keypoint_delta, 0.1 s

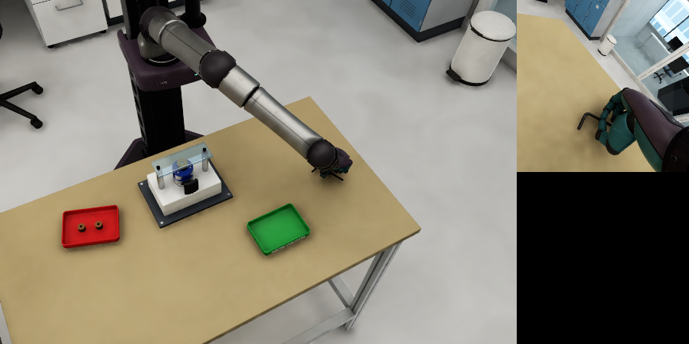R 284 1249 935, -1 100 0, 67 1 74, 0, tips 18 37 106, 19 52 108, 6 43 66, -10 40 59, -21 40 53. Base. Camera 1255, 4 80 60, 100 -5 0

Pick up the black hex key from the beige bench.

R499452500t501506497i501494497m500500497r500501498l500501498 B500500500
